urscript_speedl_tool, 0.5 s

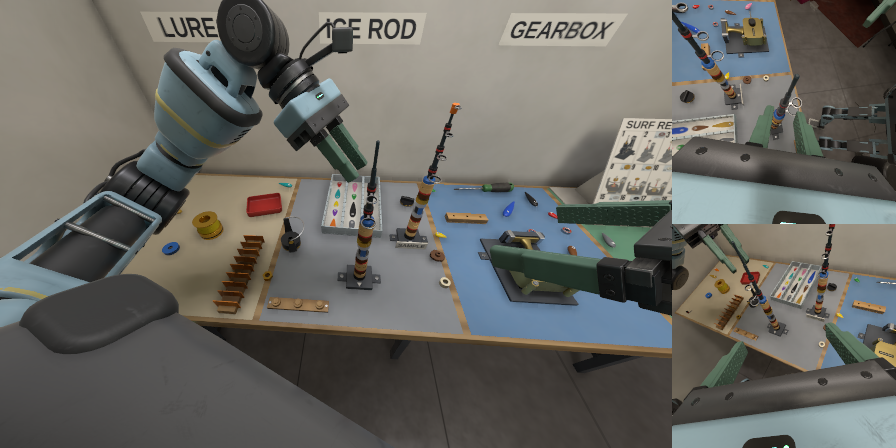R 212 172 153, -38 62 68, 87 0 49, 110. L 28 192 312, 62 73 -28, -42 1 -91, 29. Base. Head 26 46. Camera 505, 0 72 70, 100 0 0

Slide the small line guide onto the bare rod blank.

speedl(in_tool([-0.034, 0.091, -0.042, -0.21, 0.00, 0.18]), a=5) # right
rq_move(0) # right
speedl(in_tool([-0.117, 0.056, -0.120, 0.31, -0.28, -0.40]), a=5) # left
rq_move(188) # left
set_base([0.000, 0.000, 0.000])
set_head([0.00, 0.00])
